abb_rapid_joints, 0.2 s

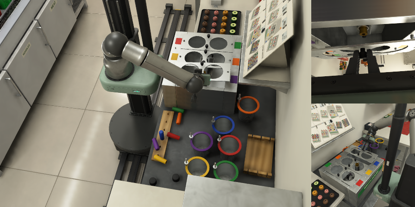R joints -25 41 49 100 19 70 60, 126 458 248, -78 1 -63, 0 -100 -3, 15. Torso joints 464. Base. Camera 1207 606 1501, -56 -21 -80, -21 97 -11
MoveAbsJ [-24.9,41.3,49.4,100.3,19.3,69.5,60.3], vmax, fine, tool0;
g_MoveTo 14.8;
Set_torso [463.6];
Set_base [0.0,0.0,0.0];

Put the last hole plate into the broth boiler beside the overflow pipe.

MoveAbsJ [-25.6,42.3,48.5,100.2,19.3,69.7,61.4], vmax, fine, tool0;
g_MoveTo 0.0;
